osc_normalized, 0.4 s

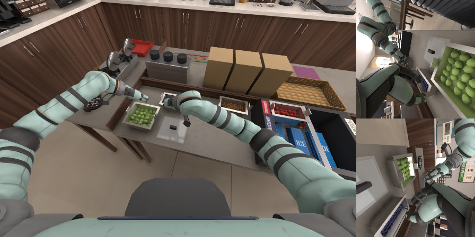R 508 26 152, 58 -16 -80, 26 97 0, 24, tips 12 21 104, 18 58 105, 3 58 105. L 550 186 154, 53 -14 -84, 26 97 0, 24, tips 13 -21 104, 20 -58 105, 6 -58 105. Base. Head 0 50. Camera 123 1 607, 56 0 -83, 0 -100 0

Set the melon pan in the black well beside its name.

[-0.045, 0.510, -0.175, -0.012, -0.069, -0.008, 0.41, 0.000, 0.000, 0.000, 0.000, 0.000, 0.000, 0.000, 0.000, 0.000, -0.038, 0.504, -0.167, 0.025, 0.060, -0.002, 0.39, 0.000, 0.000, 0.000, 0.000, 0.000, 0.000, 0.000, 0.000, 0.000, 0.000, 0.000, 0.000, 0.000, 0.000]
